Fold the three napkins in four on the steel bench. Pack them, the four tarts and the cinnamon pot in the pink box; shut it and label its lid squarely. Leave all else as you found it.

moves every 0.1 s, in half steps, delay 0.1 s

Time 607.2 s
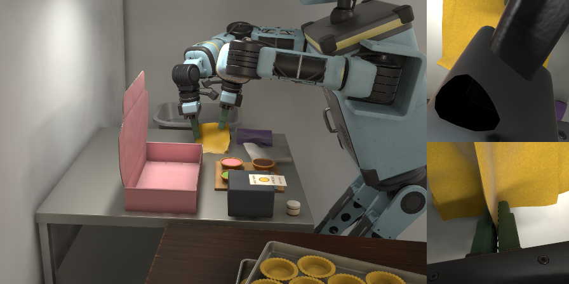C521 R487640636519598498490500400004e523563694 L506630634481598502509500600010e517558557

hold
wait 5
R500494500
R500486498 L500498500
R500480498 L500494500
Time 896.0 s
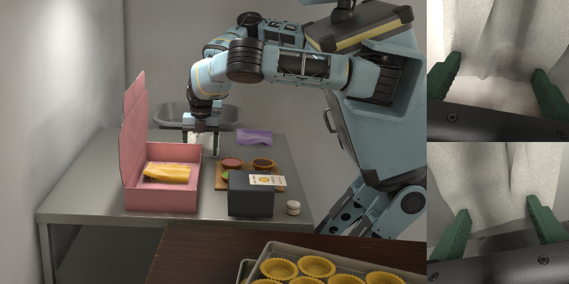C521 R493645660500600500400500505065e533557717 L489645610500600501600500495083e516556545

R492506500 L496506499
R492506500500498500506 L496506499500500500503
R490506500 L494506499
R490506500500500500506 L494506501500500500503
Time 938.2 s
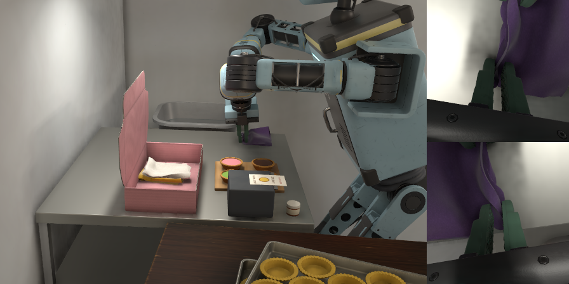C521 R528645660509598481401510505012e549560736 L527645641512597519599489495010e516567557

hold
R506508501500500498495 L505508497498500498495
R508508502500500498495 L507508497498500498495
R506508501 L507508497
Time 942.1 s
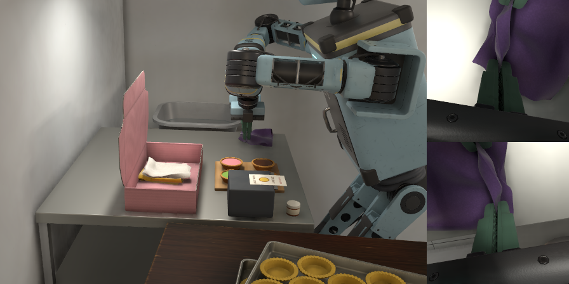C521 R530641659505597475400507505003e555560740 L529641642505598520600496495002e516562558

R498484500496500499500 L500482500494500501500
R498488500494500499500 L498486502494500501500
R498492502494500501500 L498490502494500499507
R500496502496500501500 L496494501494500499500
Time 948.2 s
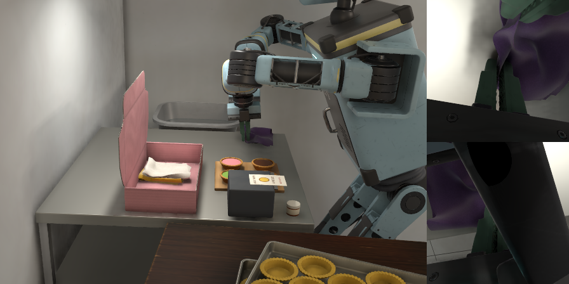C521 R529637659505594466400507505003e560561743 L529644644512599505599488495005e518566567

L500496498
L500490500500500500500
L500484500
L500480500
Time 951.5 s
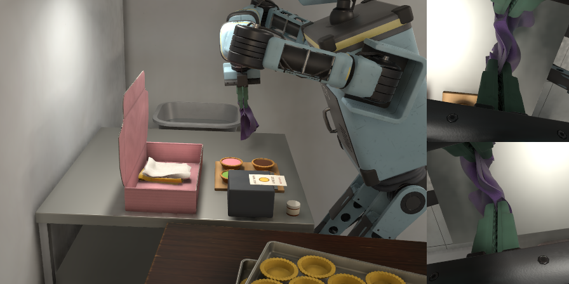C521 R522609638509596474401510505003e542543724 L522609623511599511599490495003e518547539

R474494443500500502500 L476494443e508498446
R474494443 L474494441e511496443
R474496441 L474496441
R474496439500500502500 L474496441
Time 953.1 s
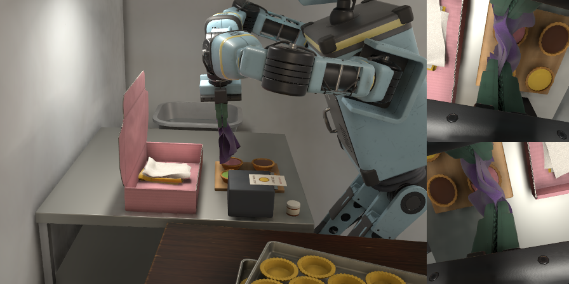C521 R503609587506596475400508505003e523542675 L504609571508599511600492495003e533551496

R476502478 L478502479
R474504486 L475504484
R474506490500500502500 L472506488
R472508490 L469506491502500502500e497496505
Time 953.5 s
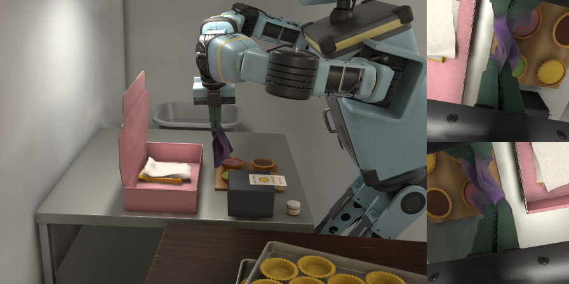C521 R498609582505597474400507505003e522545668 L498609567507599511600493495003e535553494

R469506491500500502500 L469506493e497500503
R468508495 L469506493e494500507
R468510497 L470510496500500502500e492506508
R470510497500500502500 L469510499e492508508
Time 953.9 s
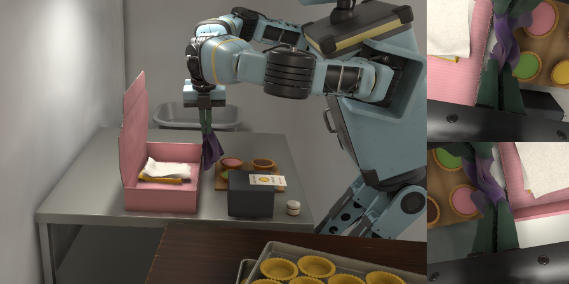C521 R491611581505597474400506505003e521549664 L491611565506599512600494495003e533553495

R471510500 L471510500500500502500e489504514
R471512502499500504500 L471512500500500502500
R469516501 L469516501
R469518501501502504500 L469518501501500504500
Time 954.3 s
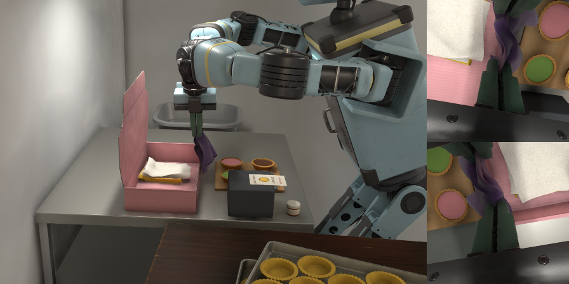C521 R485614581503596474400504505003e521551662 L485613565505599512600495495003e531554498

R471520500 L471518502
R475518501500500502500 L475516501499500504500
R479512502500500502500 L479514502
R485508501 L485510501
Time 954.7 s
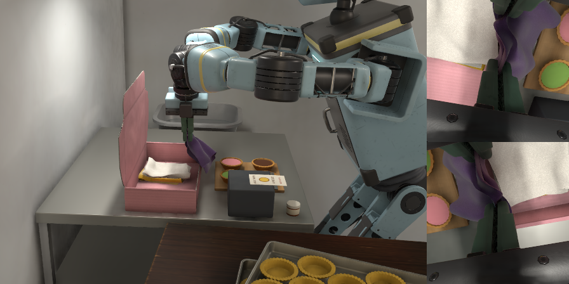C521 R479618581501597474400502505003e521555659 L479618566503599512600498495003e529557501

R494506501500500502500 L494506501
L498502500502500502500
hold
hold
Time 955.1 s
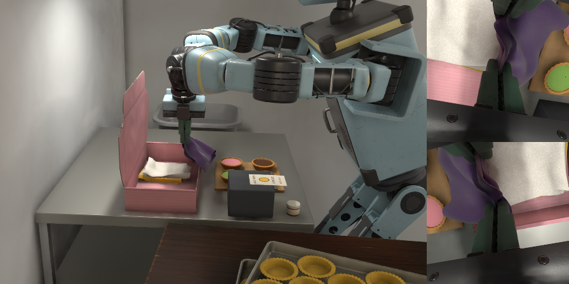C521 R478619581500597474400502505003e521556659 L478618566502599512600499495003e529557501

hold
hold
R494506499 L496504499
R490512500 L490512500
R485518501502500502500 L484518500500500502500
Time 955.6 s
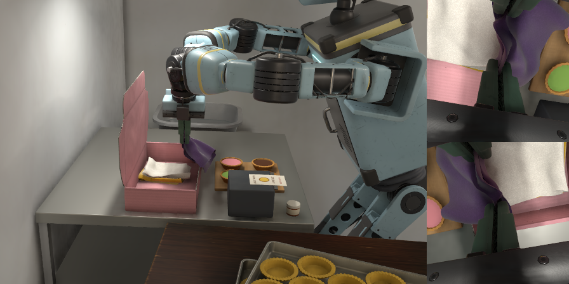C521 R477619581500597474400501505003e521556658 L478619566502599512600499495003e529557501

R481520502501500504500e501506488 L481520502
R480522500 L481522502501500504500
R480522500499500504500 L479522502501500506500
R482522500501500506500 L480520500
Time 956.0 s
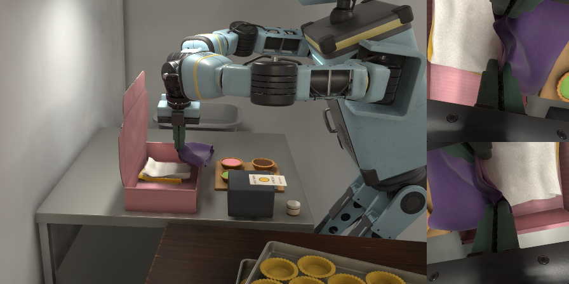C521 R473624581498597474400500505003e521559656 L474623566500599512600501495003e527560503

R483518502501500506500 L482518500501500504500
R485516501501500506500 L485518501501500506500
R485514501501500506500 L485514501501498506500
R486512499501500506500 L485512501501498506500
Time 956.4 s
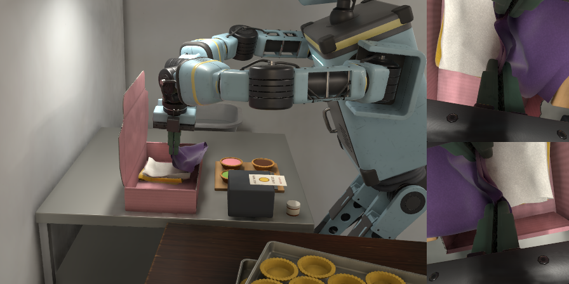C521 R469628582494597475400495505003e521562654 L470627566496599513600505495003e526562504

R486514499501500506500 L488514499500500508500e500498500
R487512501501500506500 L488514499500500508500
R487510501500500508500 L487510501500500508500
R487510501498500508500 L487510501500500508500
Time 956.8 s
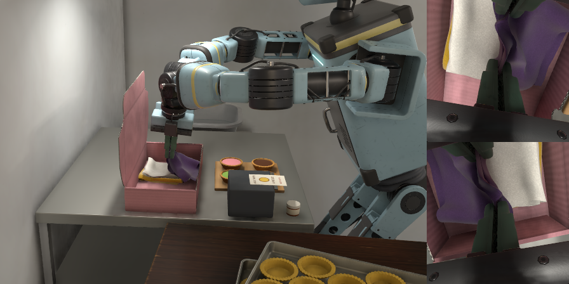C521 R467630582489596475401490505003e521563653 L467630566491599513599510495003e526562505

R487510501500500508500 L489508502500500508500
R487508501500500508500 L488508499500500508500
R488506497500500508500 L488506499500500508500
R487506501500500508500 L488506499500500508500
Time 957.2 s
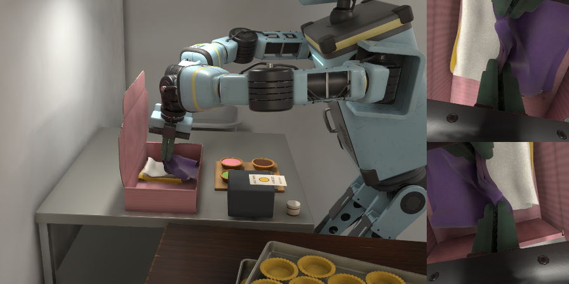C521 R464632582483595475401484505003e521564653 L464632566485598513599516495003e526563504

R488504499500500508500 L485506501500500508500
R487504501500500510500 L485506501500500508500
R488504499500500510500 L487504501500500510500
R487504501500500508500 L490504500500500510500
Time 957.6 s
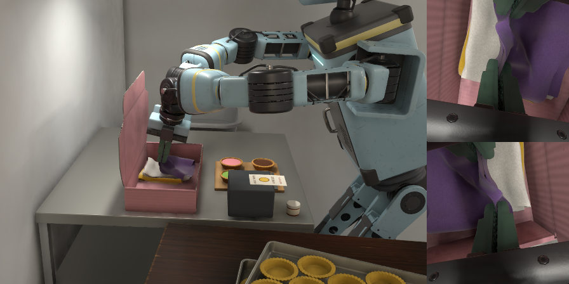C521 R461633582477594475403477505003e521564654 L461633566479597513597522495003e526564504

R490502500501500506500 L490502500500500508500
R492502500501500506500 L492502500
L494502501501500504500
hold
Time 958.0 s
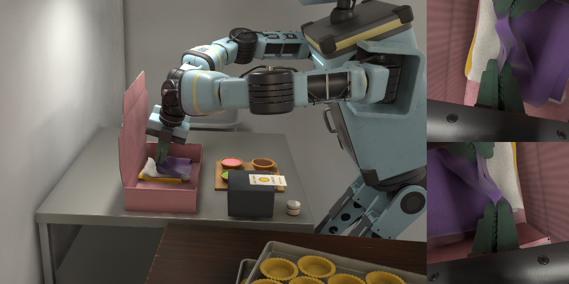C521 R459634582472593476404473504003e521564654 L459634567474595514596527495003e526565504

R500500500
hold
hold
R498500500500500502505 L498500500500500500510
R496500499499500504508 L496500499500500502507
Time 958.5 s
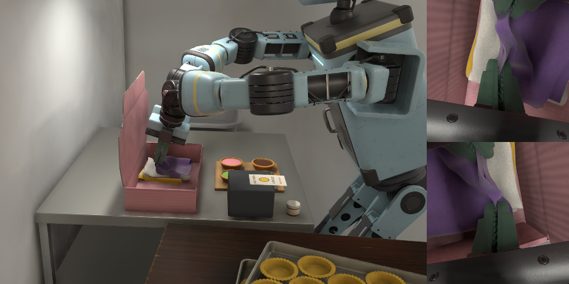C521 R459634582472593476404472504003e521564654 L459634567473595514596528495003e527565504

R494500501501500504500e501492496 L494500501499500504500
R494500501501500504505 L494500501501500506505
R494500501501500504500 L494500501501500506500
R491500502501500506500 L494500501501500506500
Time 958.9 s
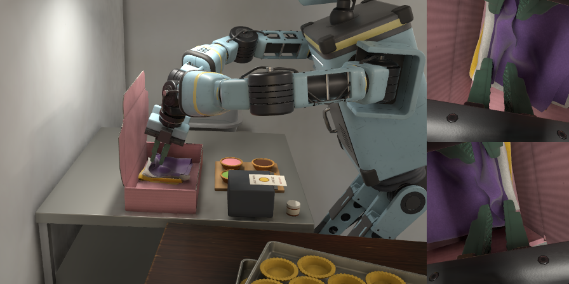C521 R458634582469592476405469504016e521563653 L458634567470594514595531495015e527565504

R492500500501500506500 L494500501
R494498501499500506503 L494498499499500504504
R494498499499500506500 L492498500501500506500
R494498501501500506500 L492498500501500506500
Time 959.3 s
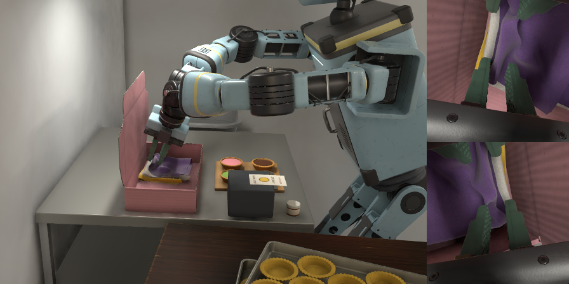C521 R456634582465591476406465504019e521563654 L457634567467593514594534495019e527565503

R494498499501500504500 L494500501501500506500
R494498501501500504504 L496498499501500506503
R496500501499500504500 L496498499
R498498500 L496498501500500502500
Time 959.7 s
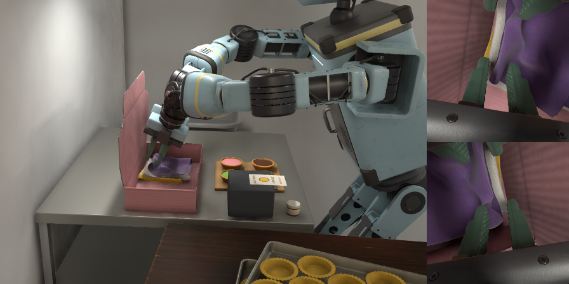C521 R455633582462589476408462504023e521562653 L455633566463592514592538495022e527566503

R498496500 L498496502
R500494500 L500494500
R500492500 L500492500
R500490500 L502490500
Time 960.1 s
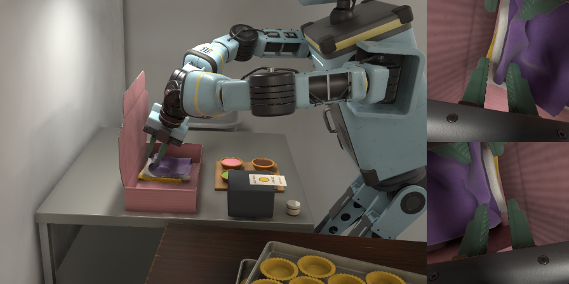C521 R455632582461589476408461504023e521561654 L455632567462591514592539495022e527565503

R500488500 L502488500
R502486500 L502486500e500486500
R504482501 L504484499
R506480499 L506480499
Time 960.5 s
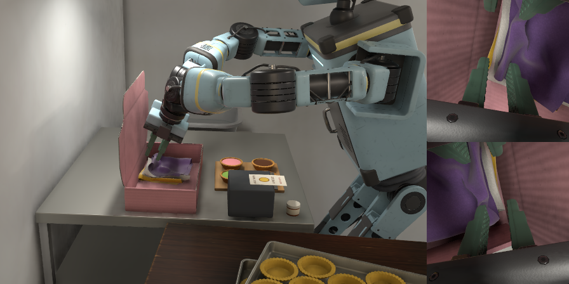C521 R455630582461589476408461504023e521560654 L455630567462591514592539495022e527564502

R509480498 L508480500500500498500
R510480500500500498500 L508478500
R510478500 L508478500
R510478500500500498500e503476503 L510478500498500498500
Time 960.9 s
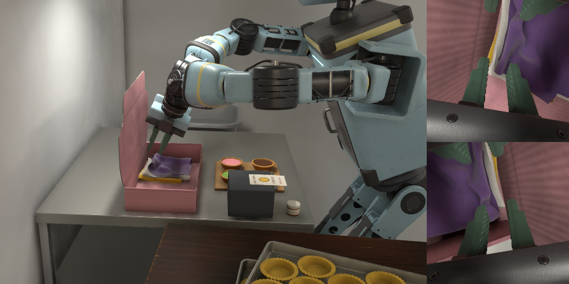C521 R457624582462589476408462504023e521556656 L457625567463592514592538495022e528561501

R513478499501500496500 L512476501499500496500
R515474499 L515474499501500496500
R518474500499500496500 L521476498499500494500
R521472498499500494500 L523472499499500494500
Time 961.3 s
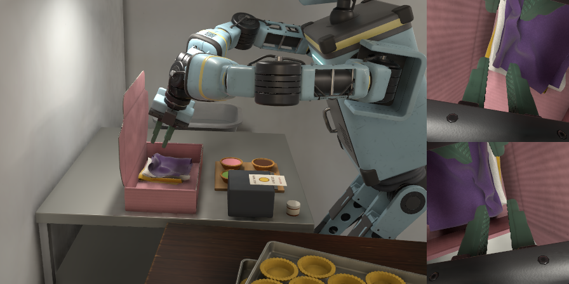C521 R460619582464590476407464504023e522551658 L461619566466593514593535495022e529558500

R525472499500500492500 L525472499499500494500
R527472500500500492500 L525472499500500492500
R525474499499500494500 L525474499500500492500
R521478498499500494500 L523478499499500494500
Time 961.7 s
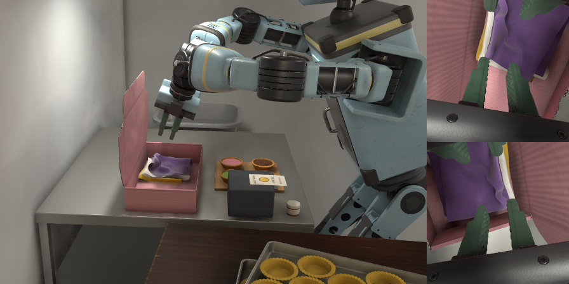C521 R465614582469592476405469505023e522548659 L465614566470594514595531495022e531556499

R517484498501500494500 L516484500499500496500
R513488499501500496500 L512488501501500496500
hold
R502498500 L502498500
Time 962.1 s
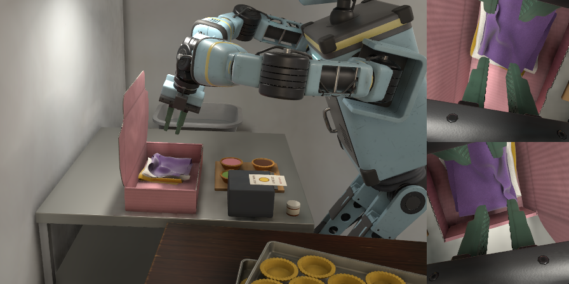C521 R468610581472593476404472505023e523546660 L469610566473595514596528495022e532554498

L500500500
hold
R500502500500500500495 L500502500500500500496
R498508500 L498508498
R498518498502500500491 L499518496502500502495e503504495
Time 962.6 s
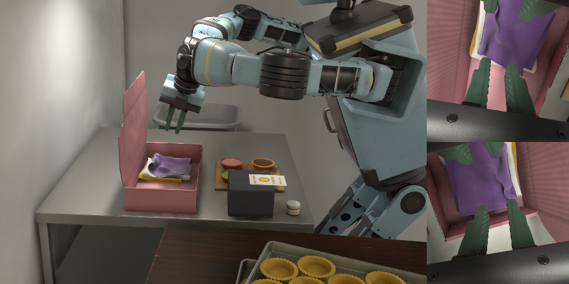C521 R469611581472593476404472505018e523546660 L469611566473595514596528495018e532554497

R499526494503502503500 L497526493503502503500e506508489
R500530492505502505496e502504480 L498530491505502505496
R497534493505502505500 L496536491505502505500
R495536495505502505500 L495536493505502505500
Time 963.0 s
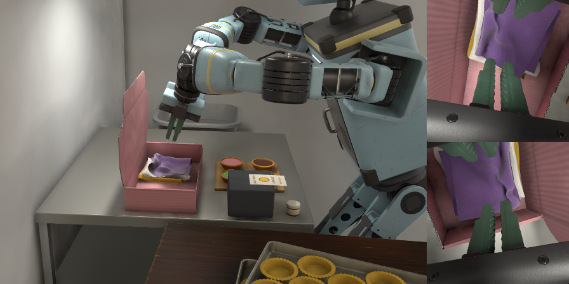C521 R468617580469593479405469505009e523548656 L468617564470594517595531495008e533557495

R497540495505502505500 L495538493505502505500
R497536495505502505491 L495536495505502505492
R498534498505500505500 L495534497505500505500
R498532498505500505500 L495530497505500505500
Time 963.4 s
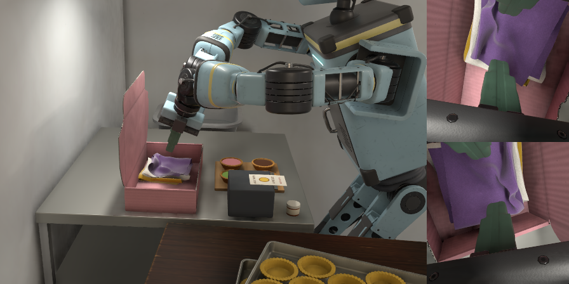C521 R468624579466592483406466505000e523551654 L467624563468592520594534495000e534561493

R496530499503502507500 L494528499503502505500
R494528499501500506500 L492528500503500507500
R492526500501500506500 L489528502501500506500
R487524501501500506500 L490524500501500506500
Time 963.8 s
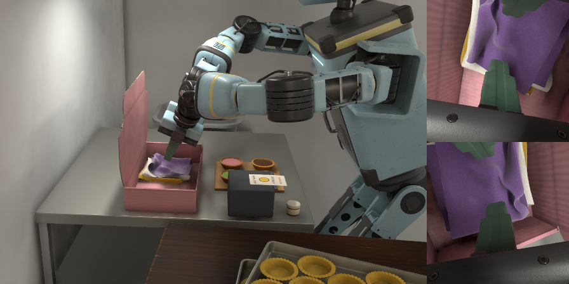C521 R467631579462591484408462504000e523554651 L466631563464590523592538496000e535565492

R487518501501500506500 L488518499501500506500
R485514501501500506500e498520500 L488514499501500506500
R485508501501500506500 L485508501499500506500
R483504502501500506500 L484504500499500506500
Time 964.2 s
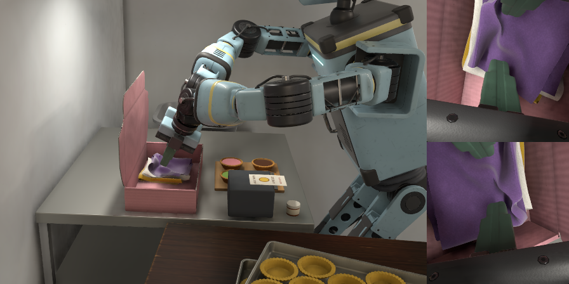C521 R463635579457589485410457504000e522559650 L463635563460589523590543495000e534568493

R481500502 L481500502501500506500e494496507
R482502500499500504500 L481502502501500504500
R482502500499500504500 L481500502501500504500
R482502500501500504500 L482502500499500504500
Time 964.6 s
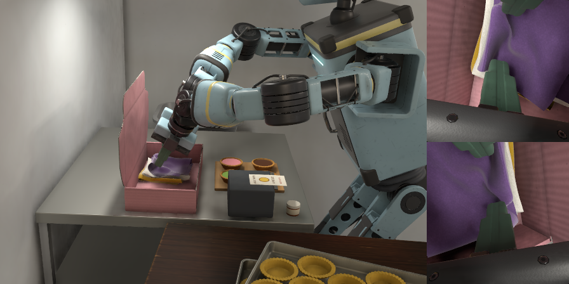C521 R460635580454588485411454504000e522560650 L459635564457587523589546495000e533567494

R484502500501500504500 L484502499499500504500
R485502501 L485504501
R485504501500500502500 L485504501
R485506501 L485504501500500502500
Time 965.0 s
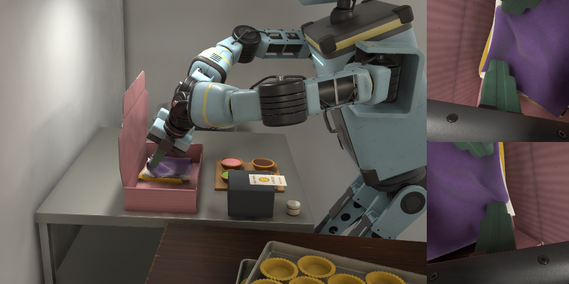C521 R456636580452587485412452504000e523563648 L455636564455586523588547495000e532568496

R488508499500500502500 L488506499
R492506500 L490508500
R494508501e500516500 L494508501
R496512501e500520502 L496510501
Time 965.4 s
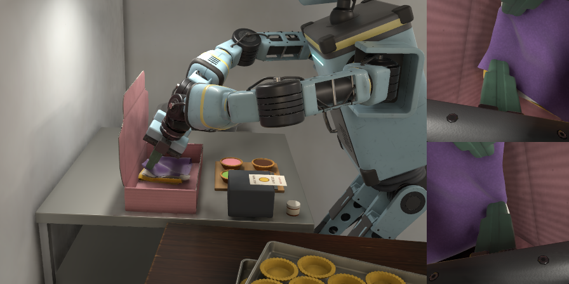C521 R454637580451586485413451504000e523564647 L453637564454586523588548495000e531569497

R498514502 L498514500
R496514501 L498516500
R498512500 L498512500
R500508498 L498508500
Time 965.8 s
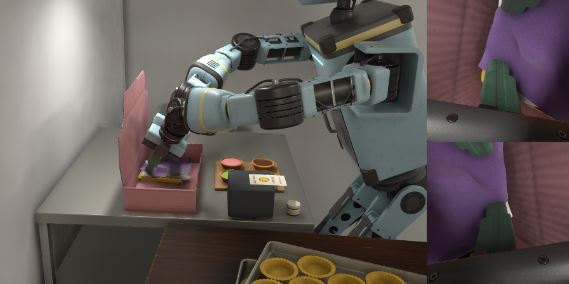C521 R453640580451586485413451504000e523568647 L453640564454586523588548495000e530571498

R500504500
R500502500
hold
hold
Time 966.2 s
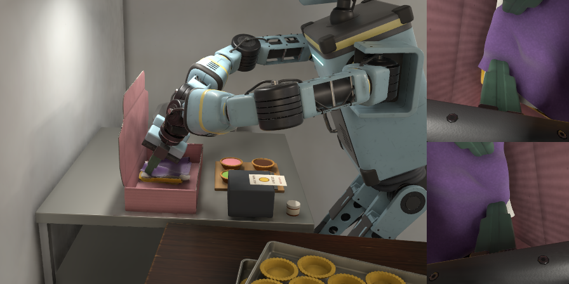C521 R453641580451586485413451504000e523569647 L452640564454586523588548495000e530571498

R500494500 L500496500
R500488500 L502488500
R502480500 L502478500
R502474498500500498500 L502472500
R502470500 L504470501500500498500
